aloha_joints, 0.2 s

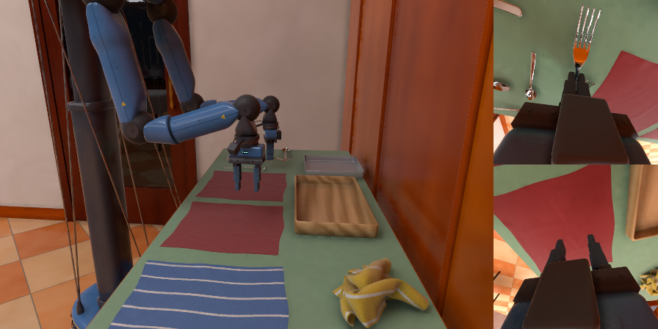R joints 1 4 103 0 -107 -86, 460 -222 109, 0 0 -100, 100 -8 0, 45. L joints 12 9 86 0 -96 -2, 483 305 50, 0 0 -100, 17 -98 0, 7. Torso joints 728. Base. Camera 597 -1183 468, -14 95 -29, 99 14 -1
[0.217, 0.157, 1.509, -0.002, -1.667, -0.043, 0.07, 0.017, 0.077, 1.793, -0.001, -1.868, -1.507, 0.48, 0.728, 0.000, 0.000, 0.000]

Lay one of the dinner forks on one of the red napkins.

[0.180, 0.143, 1.533, -0.003, -1.677, 0.090, 0.05, 0.017, 0.077, 1.793, 0.000, -1.868, -1.507, 0.48, 0.728, 0.000, 0.000, 0.000]
